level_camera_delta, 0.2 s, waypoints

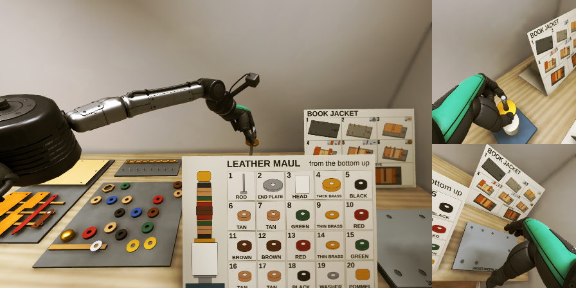R 446 214 191, 0 100 0, 33 1 95, 96, tips 15 -12 123, 21 106 124, 4 106 125, -13 107 122, -28 104 102. L 117 249 484, 43 88 -17, -36 -1 -93, 15, tips 15 -26 124, 16 -66 125, 7 -45 63, -10 -43 56, -22 -42 51. Base. Camera 465, 0 49 87, 100 1 0

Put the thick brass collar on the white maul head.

R500500500 L499548499500500500485t502479494i503519493m500500500r500500500l500500500 B500500500
